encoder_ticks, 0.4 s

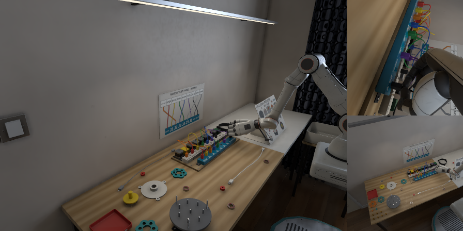R joints 17 39 124 -22 -64 -40, 701 -80 71, 79 -35 -50, 42 91 4, 0, tips 24 55 154, 26 77 157, 9 62 101, -14 58 90, -30 56 81. Torso joints 536. Base. Camera 192 1267 717, 57 -75 -35, -80 -61 1
2239,2489,3463,1799,1322,1591,0,24,55,154,26,77,157,9,62,101,-14,58,90,-30,56,81,536,0,0,2048

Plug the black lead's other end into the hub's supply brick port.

2240,2499,3463,1801,1323,1588,0,25,59,153,28,71,155,9,62,101,-14,58,89,-30,56,82,535,0,0,2048
